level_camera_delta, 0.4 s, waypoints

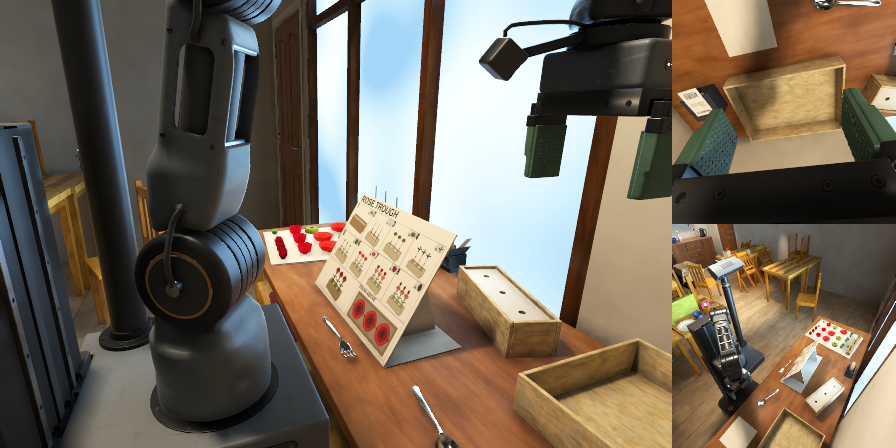R 230 56 351, 0 100 0, -34 0 94, 94. Base. Camera 500, 0 28 96, 100 0 0

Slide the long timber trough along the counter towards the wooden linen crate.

R524537547500457500460 B500500500
